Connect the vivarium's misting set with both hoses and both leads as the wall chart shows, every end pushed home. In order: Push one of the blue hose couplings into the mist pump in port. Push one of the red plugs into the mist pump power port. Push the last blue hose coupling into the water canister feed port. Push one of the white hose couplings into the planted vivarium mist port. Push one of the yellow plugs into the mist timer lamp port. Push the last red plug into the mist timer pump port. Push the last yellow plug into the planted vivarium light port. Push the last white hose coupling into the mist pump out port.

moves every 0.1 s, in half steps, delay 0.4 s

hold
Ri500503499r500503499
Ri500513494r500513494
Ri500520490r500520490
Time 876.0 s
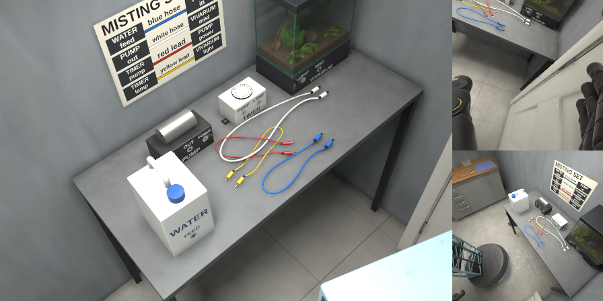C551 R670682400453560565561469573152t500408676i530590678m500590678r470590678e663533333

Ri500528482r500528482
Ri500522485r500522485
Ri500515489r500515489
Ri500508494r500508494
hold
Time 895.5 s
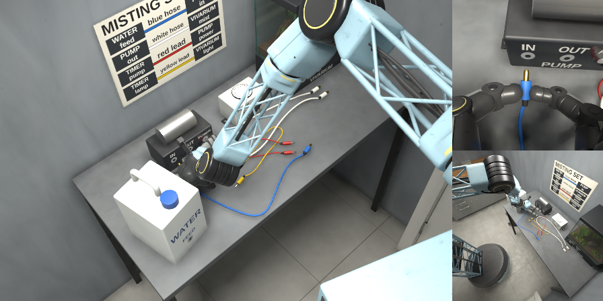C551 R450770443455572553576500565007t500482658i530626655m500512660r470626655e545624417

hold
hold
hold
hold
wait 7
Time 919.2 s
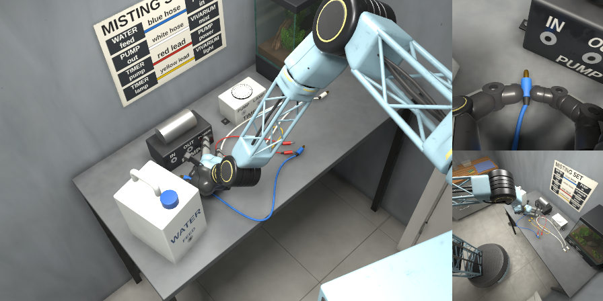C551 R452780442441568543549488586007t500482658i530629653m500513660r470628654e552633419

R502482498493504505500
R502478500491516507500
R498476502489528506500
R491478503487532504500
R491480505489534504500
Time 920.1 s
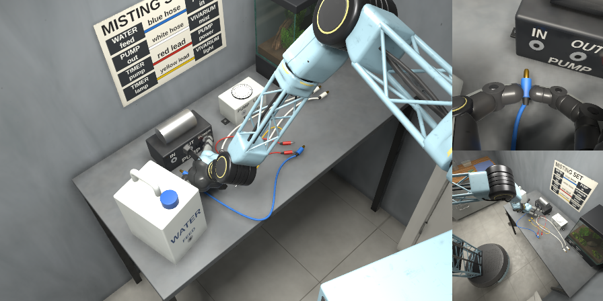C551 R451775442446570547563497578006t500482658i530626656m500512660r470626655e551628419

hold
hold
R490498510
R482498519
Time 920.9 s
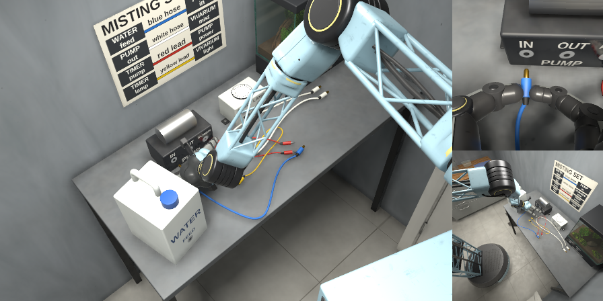C551 R450771444453571553577503564007t500482658i530626656m500512661r470626655e547626418

R495498507495502495500
R495496505493500495500
R495496507493500495500
R495496507495500495500
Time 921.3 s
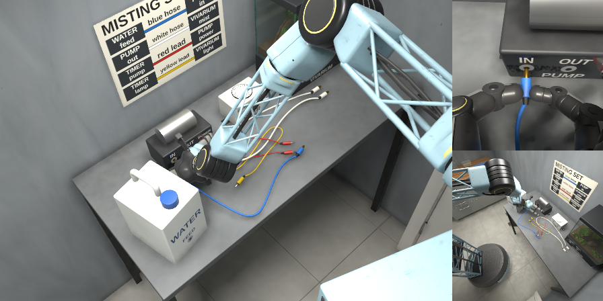C551 R446771448454571553577503563007t500482658i530626656m500512661r470626655e544626417

R495496505
R497498504498500498500
hold
hold
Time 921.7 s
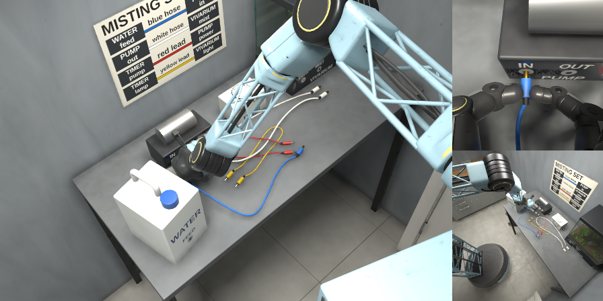C551 R445771449456575550578503563007t500482658i530626656m500512661r470626655e541623416

hold
Rt500511493m500482489
R500500502t500504498m500493497
Rt500499500m500500501
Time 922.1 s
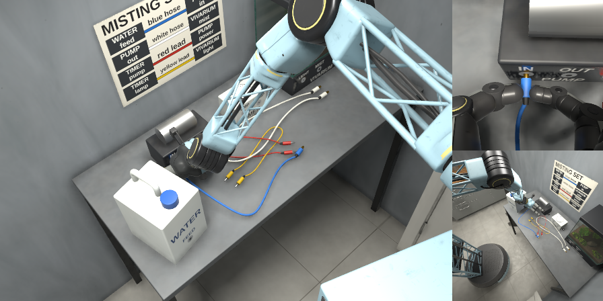C551 R445770449458576549578503563007t500482658i530626656m500512661r470626655e539621415

R500502500500502498500m500501500
R502504498497510493500t500499500
R503508492494516489500t500498500m500502500
R506510491492520486500t500496500m500504500
R506510491492522486500t500493500m500509499
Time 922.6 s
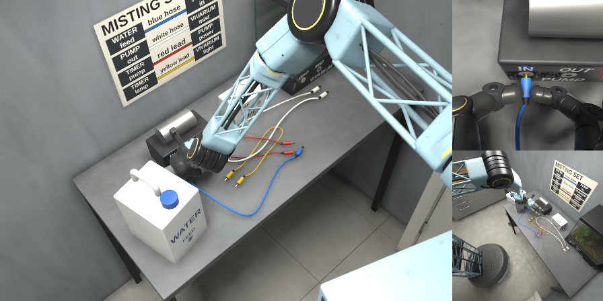C551 R445771450458576549578503563007t500482658i530626656m500512661r470626655e539621415

R503506494494514489500t500493500i500499501m500508499r500499501
Rt500497499m500504499
Rt500501500
Rt500503500m500499500r500499501
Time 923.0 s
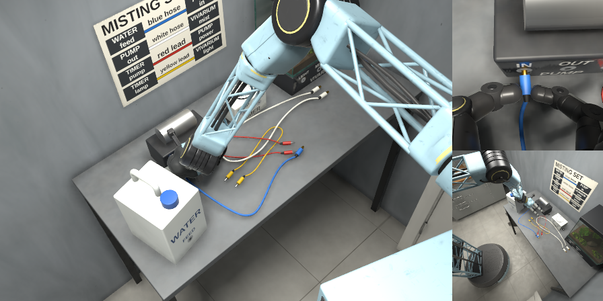C551 R446772448470581550585499553013t500479658i530626656m500515661r470626655e528618409

Rt500504500m500498500
Rt500506500m500495500
Rm500495500
R502500500t500504500m500495500
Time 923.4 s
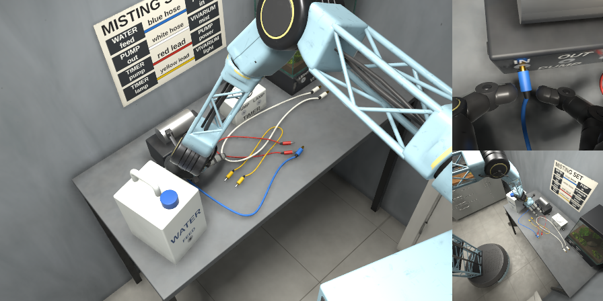C551 R447773448475583549587497549023t500475658i530625656m500521660r470626656e525617408

Rt500499500m500495500
Rm500495500
Rm500495500
Rt500503498i500499501m500496498r500499501
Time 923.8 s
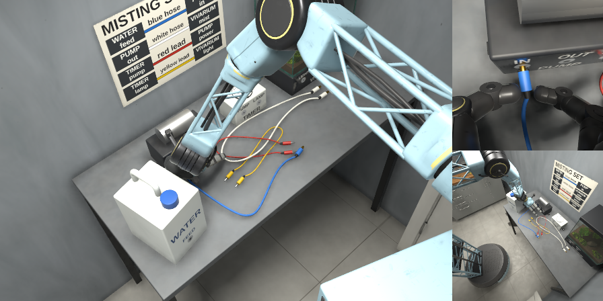C551 R446773448475583549587497550014t500480658i530625656m500517660r470625657e525617408

Rt500508496i500494505m500491494r500493506
Rt500512494i500493506m500486490
Rt500512494i500493506m500484490r500493506
Rt500512494i500492506r500492506
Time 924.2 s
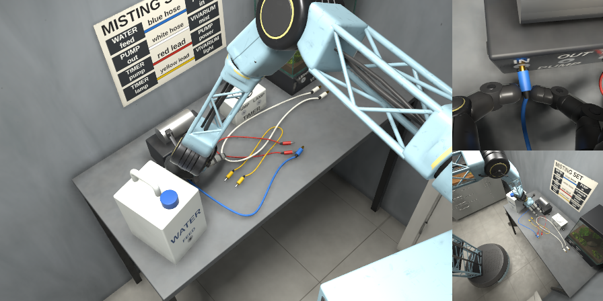C551 R447773448475583549587497550010t500479658i530625656m500513661r470625657e525617408

Ri500492506m500483491r500492506
Rt500514493i500492506m500481489r500492506
Rt500515492i500492505m500479487r500492505
Rt500516491i500492505m500478486r500492505
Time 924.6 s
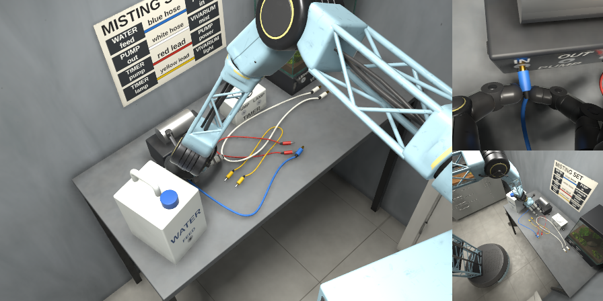C551 R447773448475583549587497550007t500481658i530618662m500511659r470618663e525617408

Ri500492505r500492505
Ri500492504r500492504
hold
hold
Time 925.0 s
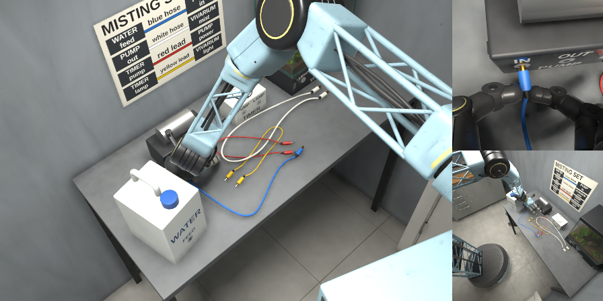C551 R447773448475583549587497550006t500482658i530608670m500511660r470608670e525617408

R497502504i500495502r500496502
R493502507
R490502510
R487502514
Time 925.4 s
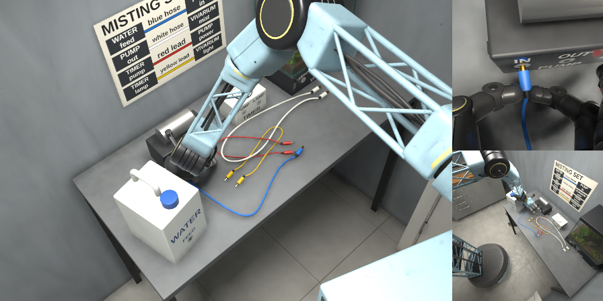C551 R447773448475583549587497550006t500482658i530600674m500511660r470600674e525617408

R485502518
R482500521
hold
hold
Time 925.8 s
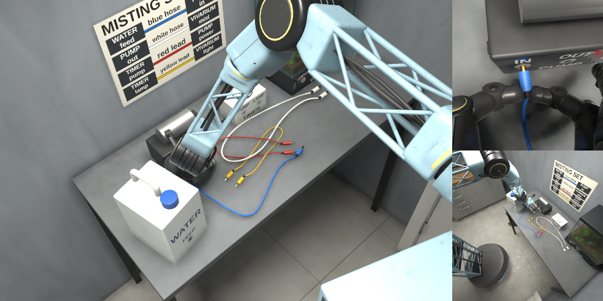C551 R446774448475583549587497550006t500482658i530596676m500512659r470596676e525617407

R489498516
R492496511
R495496507
R497494504
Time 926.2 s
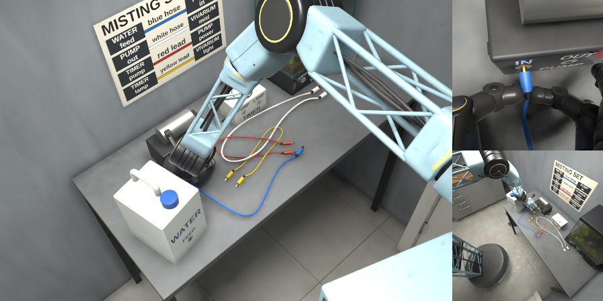C551 R446774448475583549587497550006t500483657i530595676m500513658r470596676e524618407

R497496504
hold
hold
R495502507
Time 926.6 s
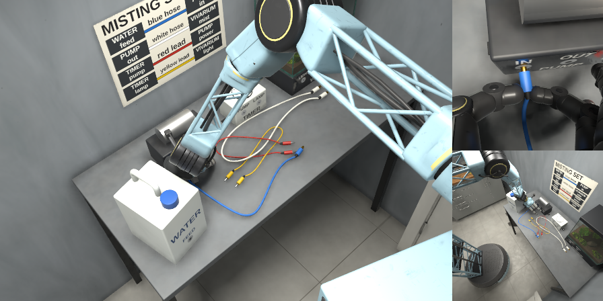C551 R446773448475583549587497550006t500483657i530595676m500512659r470596676e525617407

R492506509
R490506512
R487504516
R484504520
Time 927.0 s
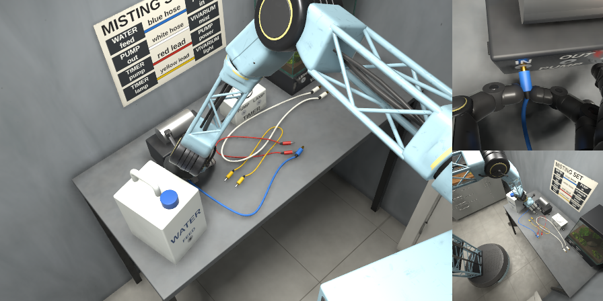C551 R446773448475583549587497550006t500483658i530595676m500512659r470596676e524617407

R482504523
R482502523
hold
R487498516
